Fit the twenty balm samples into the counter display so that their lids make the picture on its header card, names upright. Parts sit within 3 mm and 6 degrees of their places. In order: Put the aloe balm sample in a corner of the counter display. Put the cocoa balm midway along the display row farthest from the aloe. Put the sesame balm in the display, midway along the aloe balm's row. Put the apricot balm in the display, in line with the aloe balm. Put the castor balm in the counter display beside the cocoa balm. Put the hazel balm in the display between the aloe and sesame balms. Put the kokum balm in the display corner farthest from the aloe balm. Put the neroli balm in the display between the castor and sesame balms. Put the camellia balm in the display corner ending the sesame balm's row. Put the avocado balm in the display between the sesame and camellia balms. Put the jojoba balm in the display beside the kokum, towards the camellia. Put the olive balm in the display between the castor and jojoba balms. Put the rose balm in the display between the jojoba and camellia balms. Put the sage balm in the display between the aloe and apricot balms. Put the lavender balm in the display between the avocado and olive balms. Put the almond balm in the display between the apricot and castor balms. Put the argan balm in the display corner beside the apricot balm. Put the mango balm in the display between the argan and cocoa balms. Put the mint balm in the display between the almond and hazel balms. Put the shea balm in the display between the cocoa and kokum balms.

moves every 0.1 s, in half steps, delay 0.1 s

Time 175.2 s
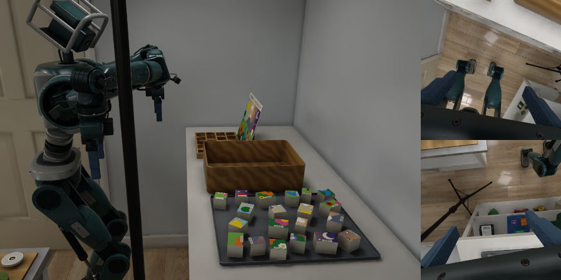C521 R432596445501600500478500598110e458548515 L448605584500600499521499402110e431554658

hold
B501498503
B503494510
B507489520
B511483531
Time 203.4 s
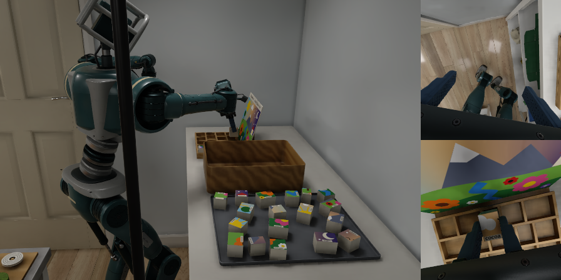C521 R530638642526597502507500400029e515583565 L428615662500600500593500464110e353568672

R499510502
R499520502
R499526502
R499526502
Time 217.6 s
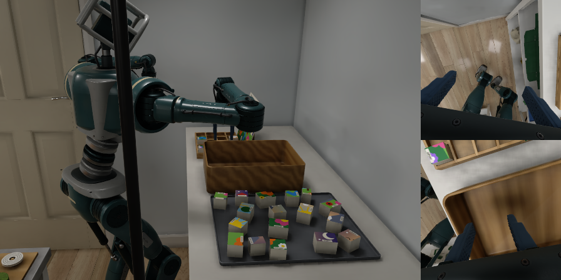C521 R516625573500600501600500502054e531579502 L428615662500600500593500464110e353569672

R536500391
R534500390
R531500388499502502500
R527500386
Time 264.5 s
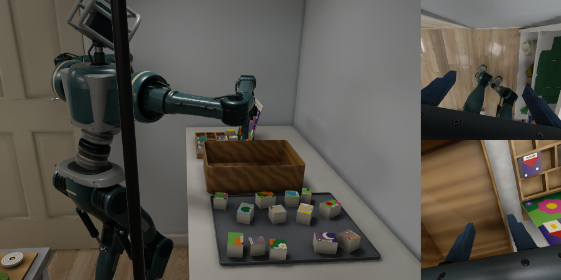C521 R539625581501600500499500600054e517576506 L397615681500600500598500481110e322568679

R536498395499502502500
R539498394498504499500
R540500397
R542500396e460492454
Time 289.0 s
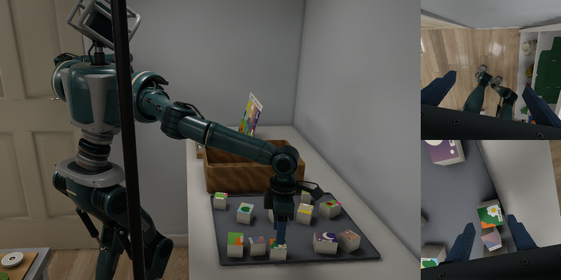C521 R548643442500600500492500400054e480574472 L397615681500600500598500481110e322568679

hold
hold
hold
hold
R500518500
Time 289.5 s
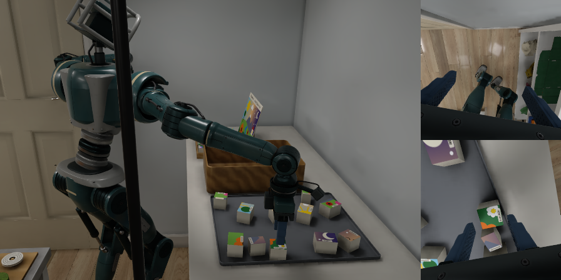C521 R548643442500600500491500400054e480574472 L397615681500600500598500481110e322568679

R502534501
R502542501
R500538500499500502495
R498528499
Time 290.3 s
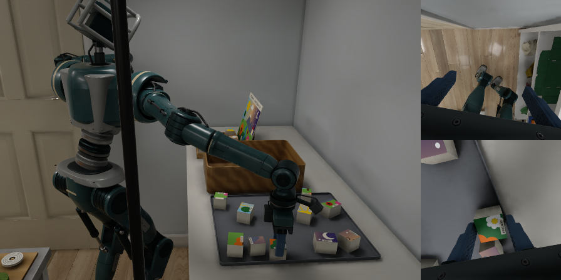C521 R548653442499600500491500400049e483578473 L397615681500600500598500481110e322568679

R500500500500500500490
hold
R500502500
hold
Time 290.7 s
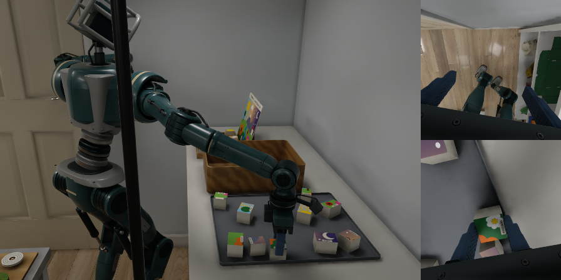C521 R548653442499600500491500400041e483578473 L397615681500600500598500481110e322568679

hold
hold
R500476500
R501448503500498500500
R500422518500486500500e478462491
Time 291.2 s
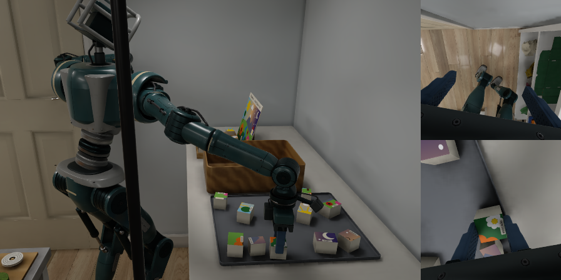C521 R548650442499600500491500400041e482577473 L397615681500600500598500481110e322568679

R497416541500470500500e466458488
R498434572500452500500e461462488
R497458597500438500500
R495470609502430501500
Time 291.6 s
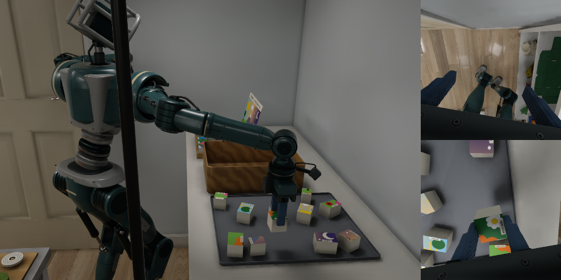C521 R548635453500600499517499401041e476569471 L397616681500600500598500481110e322568679

R492472610502428501500
R492474610502428501500e490492497
R492476612502428501500
R490476611502430501500
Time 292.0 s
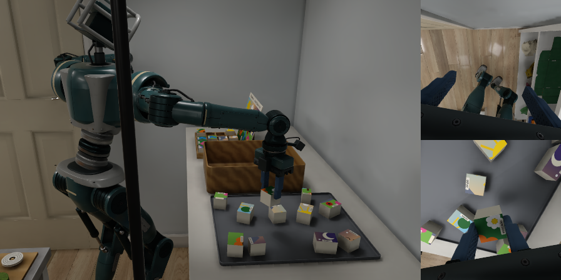C521 R546628479500600499569499427041e472565470 L397615681500600500598500481110e322568679

R486474609501430503500
R485474611502430501500e515500505
R485474611502430501500e523506507
R483476610500430500500e529504510
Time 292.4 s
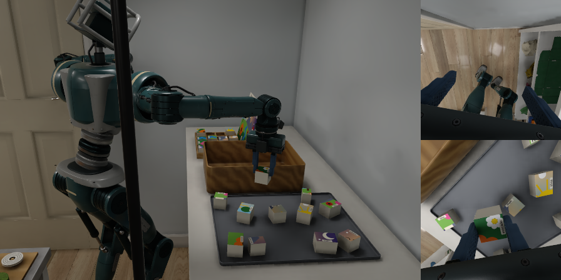C521 R543623502500600500596500471041e474564471 L397616681500600500598500481110e322568679

R482478609500430500500e536504513
R479486610501430503500e543508517
R479494610501430503500e548510519
R477500609502430501500e556512527
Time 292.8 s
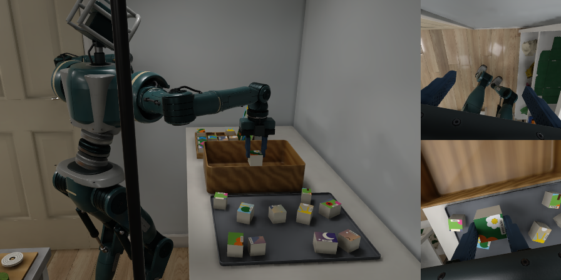C521 R539619522500600499599500516041e480564473 L397616681500600500598500481110e322568679

R476500611502430501500e560512532
R475500610500430500500e565516539
R472500611500430500500e570518548
R470500610502430501500e571522555
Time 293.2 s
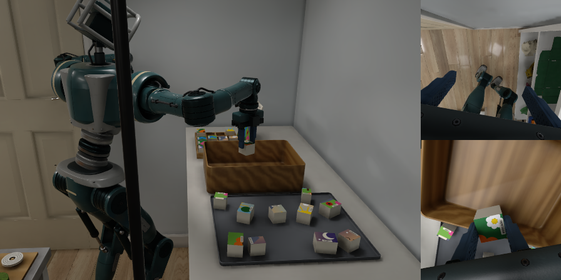C521 R534619545500600499578500563041e493567480 L397615681500600500598500481110e322568679

R468502609502430501500
R467500607500430500500
R466500606500430500500
R465500607499430502500
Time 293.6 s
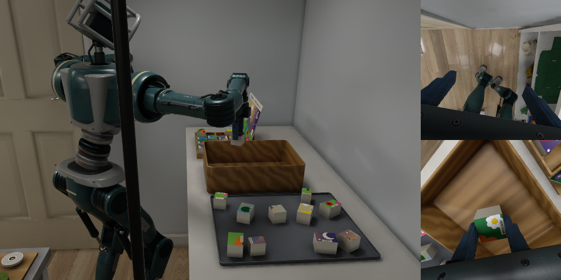C521 R526619571500600500530500595041e512573498 L397615681500600500598500481110e322568679

R463502607500430500500
R461500606502432501500
R459500605502432501500
R458502607500430500500
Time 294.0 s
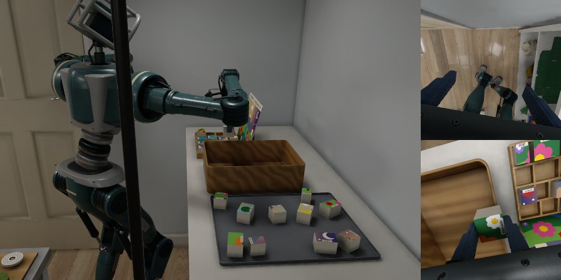C521 R519619591500600500486500599041e521578514 L397615681500600500598500481110e322568679

R457508606500430500500e524516614
R457520601500430500500
R456528599502430501500
R455536596502430501500
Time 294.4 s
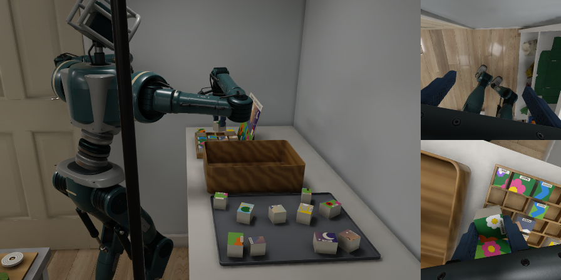C521 R509623615500600499434500575041e526583544 L397615681500600500598500481110e322568679

R453538595500430500500
R451540594500430500500
R451538594502430501500
R454538589503432499500
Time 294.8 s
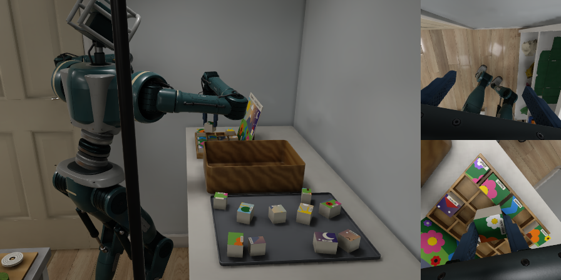C521 R500630633500600499408500539041e524587560 L397615681500600500598500481110e322568679

R455534582503436499500
R464528565500450500500
R474520548500464500500
R488510525502480501500
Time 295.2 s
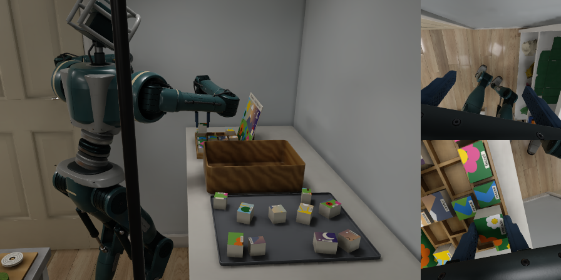C521 R490637649500600499400500495041e516590579 L397616681500600500598500481110e322568679

hold
hold
hold
R501510498500502500500
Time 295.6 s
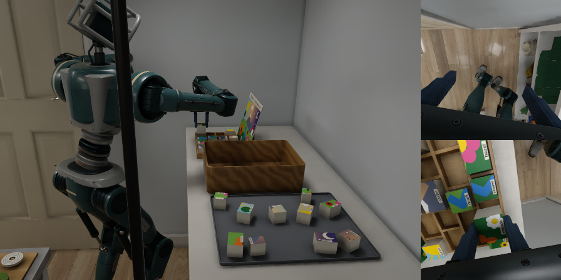C521 R490638650499600500400499492041e516590580 L397615681500600500598500481110e322568679

R499522497500504500500
R499532497
R500532500
R500528500
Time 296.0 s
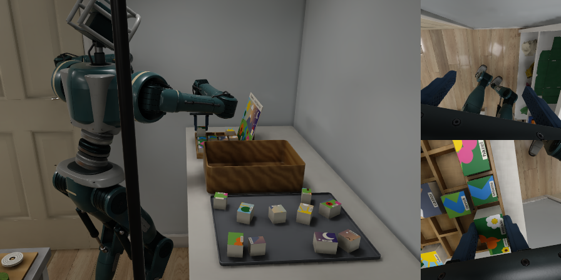C521 R490642650500600500400500494041e516592579 L397615681500600500598500481110e322568679

R500524500
R500524500
R500524500
R500520500
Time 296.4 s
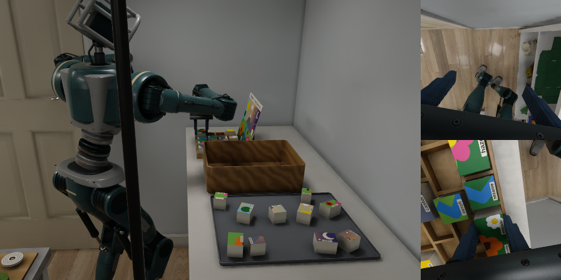C521 R490648650499600500400499494041e515594579 L397615681500600500598500481110e322568679

R500512500
R500506500
hold
hold
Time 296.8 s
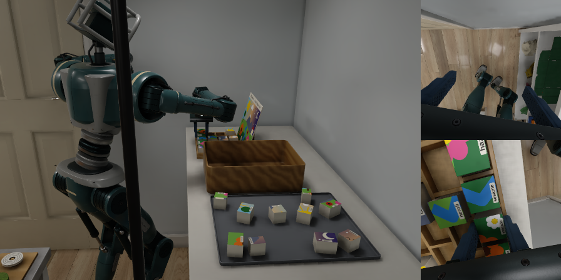C521 R490650650499600500400499494041e515595579 L397615681500600500598500481110e322568679

hold
R500498500500500500509
hold
hold
hold
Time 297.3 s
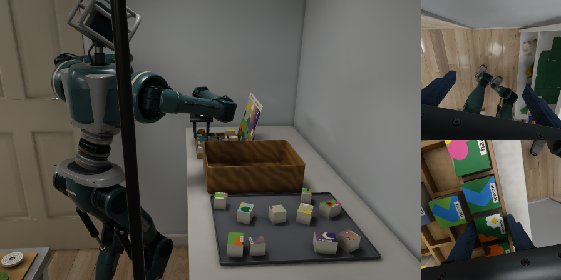C521 R490650650499600500400499494050e515595579 L397615681500600500598500481110e322568679

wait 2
R501476498
R504450491500502500500
R520438465500514500500
R536444437500528500518
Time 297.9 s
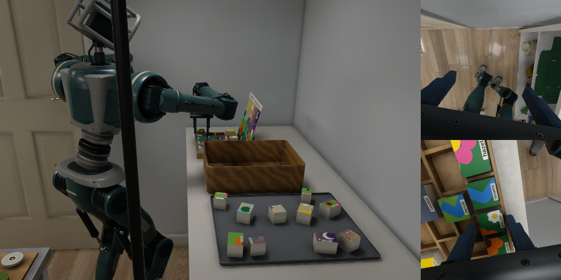C521 R491643649500600500400500495050e516593578 L397616681500600500598500481110e322568679

R545452418500534500500
R547460409498534499500
R548466408498534499500
R547466405500536500500
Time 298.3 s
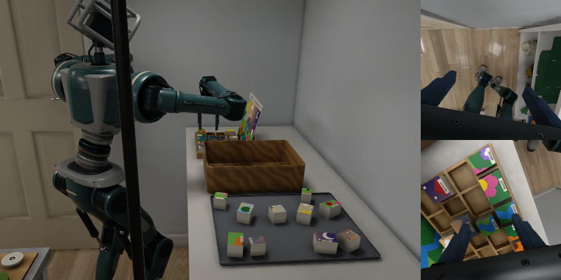C521 R500634631500600500402500519068e523589563 L397615681500600500598500481110e322568679

R543466403499536502500
R542468402499536502500
R541476400498534499500
R540482397498534499500
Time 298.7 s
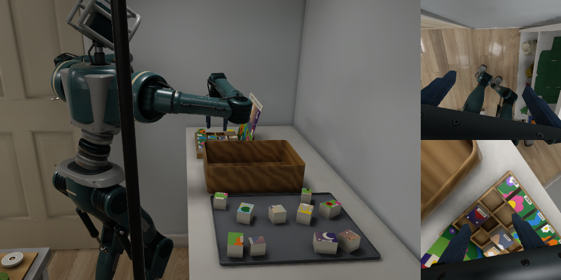C521 R509627611500600501410500544068e526585541 L397616681500600500598500481110e322568679

R538490396497534501500
R535496397499536502500
R534500396500536500500
R530500394500534500500
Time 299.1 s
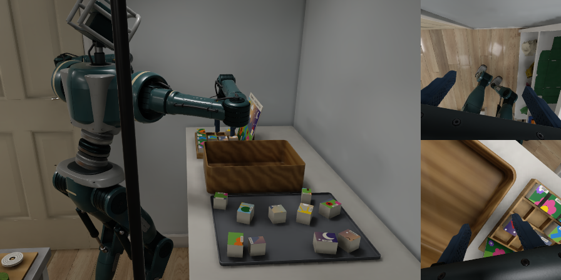C521 R517625589500600500425499566068e522580517 L397616681500600500598500481110e322568679

R528500393498534499500
R527500391498534499500
R527500391500536500500
R523500391500536500500e422470423
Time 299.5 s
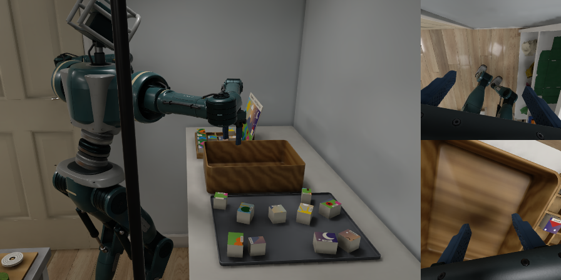C521 R524625563500600501447500584068e505570490 L397615681500600500598500481110e322568679

R520500392497534501500
R518500391500534500500
R517500390500534500500
R515498389498536499500
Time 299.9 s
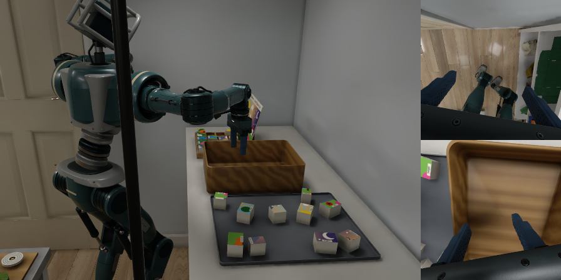C521 R528625543500600501467499594068e492566479 L397616681500600500598500481110e322568679

R512500390498536499500e422488464
R508502390500534500500e424496469
R507512392500534500500
R505526395500536500500
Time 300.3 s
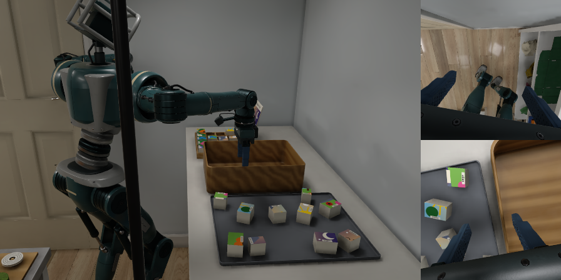C521 R530626517500600501495499600068e472562470 L397615681500600500598500481110e322568679

R502542401497534501500
R502554405498534499500
R500556411498534499500e470512492
R499552417500532500500
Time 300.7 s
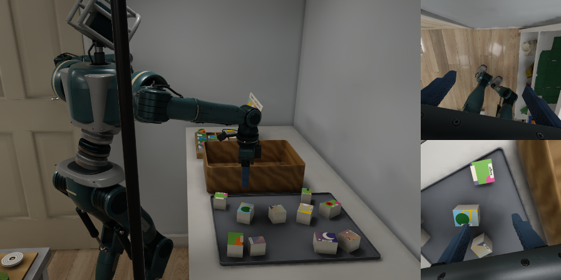C521 R531635499500600500517500599068e465562468 L397616681500600500598500481110e322568679

R497542434500524500500
R499530453498516499500
R499516475498510499500
hold
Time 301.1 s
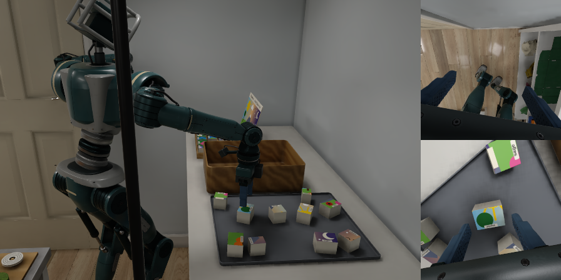C521 R530643486500600500533500594068e461564467 L397615681500600500598500481110e322568679

R500500500500500500500
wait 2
R501516503
R500532504500502500500
R499540502
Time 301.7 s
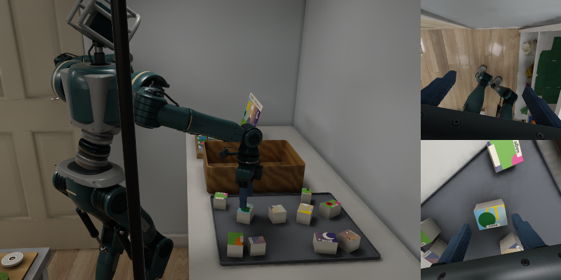C521 R530644486500600500534500594068e461565467 L397615681500600500598500481110e322568679

R500536500500502500495e507518499
R500526500
R502516501
R500508500
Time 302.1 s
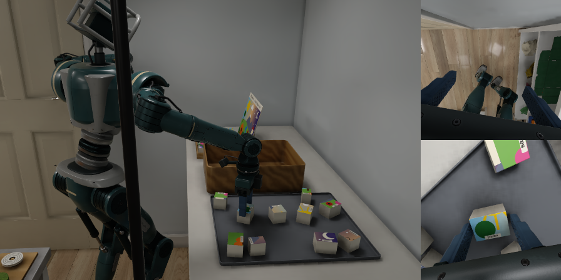C521 R530652486500600500535500594063e463568467 L397616681500600500598500481110e322568679

hold
hold
R500498500500500500490
R500500500
hold
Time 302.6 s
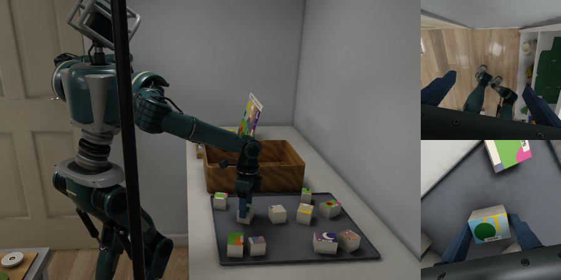C521 R530653486500600500535500594062e464568467 L397615681500600500598500481110e322568679

hold
hold
hold
R500476500
R499446502
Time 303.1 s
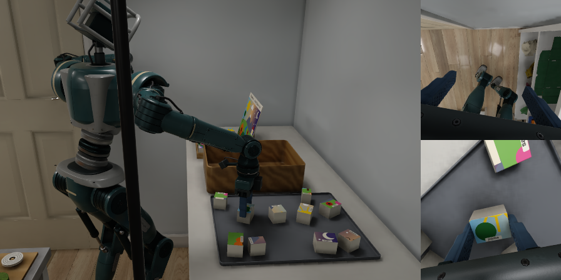C521 R530651486500600500535500594055e463567467 L397615681500600500598500481110e322568679

R497418514500510500500e482474500
R497408532500520500500e484472501
R495416560500532500500e500474504
R494430584500542500500
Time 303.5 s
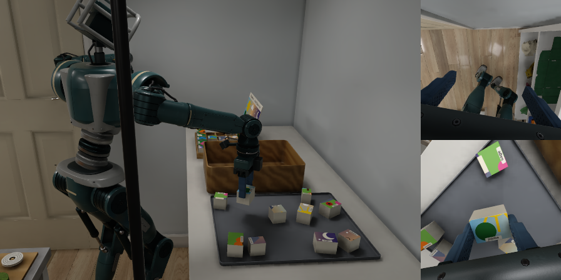C521 R530635491500600500544500590055e460563467 L397615681500600500598500481110e322568679

R493438595500546500500
R492444597502546501500
R491454600502548501500
R492468606501548498500
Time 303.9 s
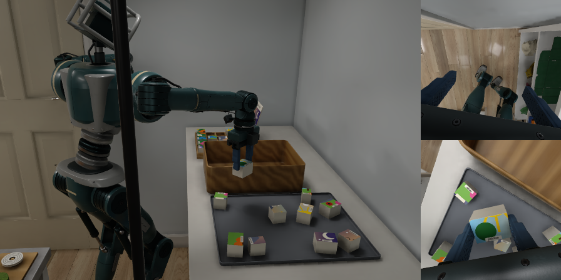C521 R528622511500600500571500571055e465558469 L397616681500600500598500481110e322568679

R492482612501548498500
R491494614502548501500e578508527
R492500612502548501500
R492502612503548499500
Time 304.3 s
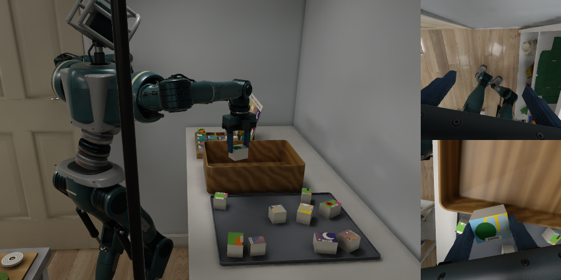C521 R526619537500600499592500539055e483557476 L397616681500600500598500481110e322568679

R491502614501548498500
R491500614500548500500
R491500614502548501500
R491500614503548499500
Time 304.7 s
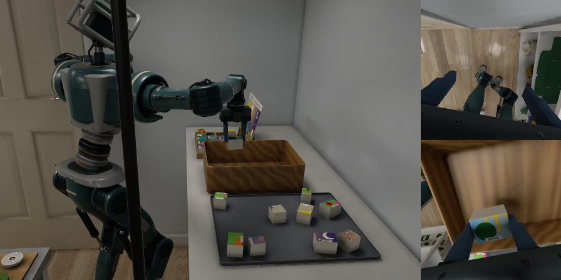C521 R524619561500600499600500506055e503564489 L397615681500600500598500481110e322568679

R491500614503548499500
R491500614500548500500
R491502614500546500500e564574619
R491502614503546499500e548556624
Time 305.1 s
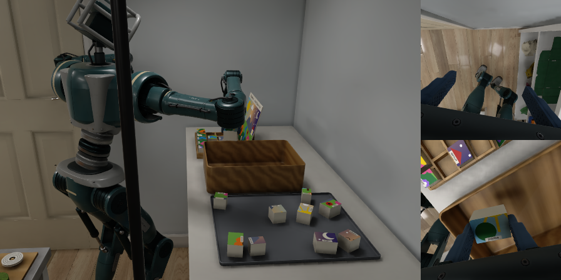C521 R522619582500600499597500476055e517577505 L397615681500600500598500481110e322568679

R491500614503548499500e535546624
R489504613500548500500e526526620
R489512613500546500500e517504611
R492520612501546498500e508500606
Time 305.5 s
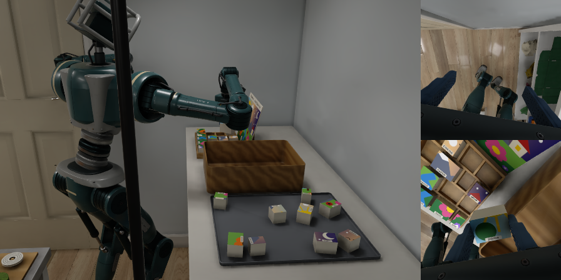C521 R520620606500600499583500445055e525587531 L397616681500600500598500481110e322568679

R491528609503548499500e498510604
R492534607502548501500e490516602
R492536607502546501500
R491534609503546499500
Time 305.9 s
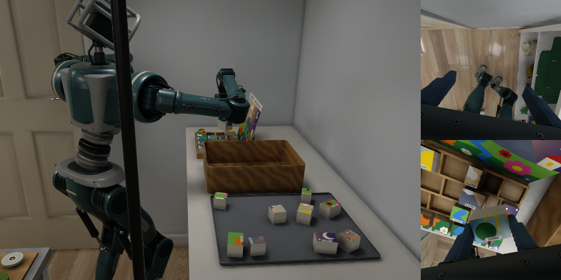C521 R518627632499600499556500417055e524589559 L397615681500600500598500481110e322568679

R491534609501546498500
R492534607501546498500
R493534604503546499500
R494532598503542499500
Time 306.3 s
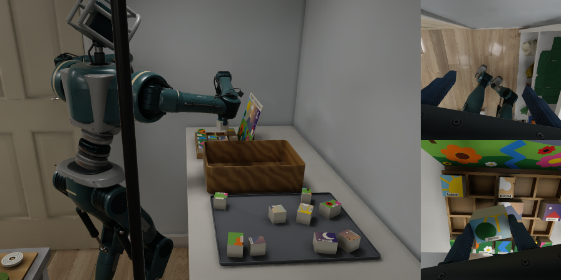C521 R515633654500600499526499403055e515591580 L397615681500600500598500481110e322568679

R495526578502534501500
R496518554502524501500
R500510527503512499500
R502504510501504498500
